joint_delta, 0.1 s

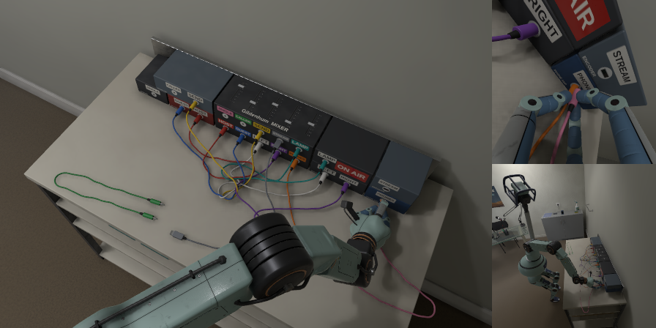R joints 35 63 79 -46 -43 88, 652 -357 36, 90 -6 -44, 16 -88 45, 9, tips 0 -12 146, 11 6 145, -11 8 146. Torso joints 234. Base. Camera 63 -262 1046, 46 24 -86, 48 -88 2

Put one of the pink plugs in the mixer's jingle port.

R500500500499501501491t500503499i496498499m503497498
